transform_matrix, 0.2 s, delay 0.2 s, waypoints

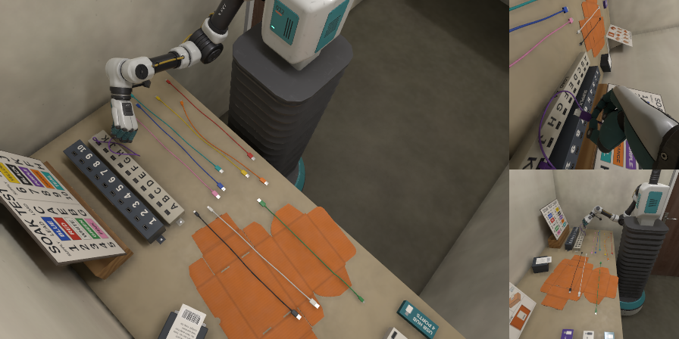R 561 -212 963, 64 -6 -76, 13 99 3, 0, tips 17 36 107, 19 50 108, 7 45 64, -10 42 57, -22 41 52. Base. Camera 737 414 2041, -36 -21 -91, -69 72 11
matrix: -0.756 0.131 0.641 0.561 0.118 0.991 -0.064 -0.212 -0.644 0.027 -0.765 0.963; gripper: 0.000; thumb: 0.017 0.036 0.107; index: 0.019 0.050 0.108; middle: 0.007 0.045 0.064; ring: -0.010 0.042 0.057; little: -0.022 0.041 0.052
base: 0.000 0.000 0.000

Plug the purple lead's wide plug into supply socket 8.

matrix: -0.591 0.035 0.806 0.636 -0.066 0.994 -0.092 -0.223 -0.804 -0.108 -0.585 0.988; thumb: 0.018 0.042 0.104; index: 0.020 0.045 0.104; middle: 0.007 0.044 0.065; little: -0.021 0.040 0.053
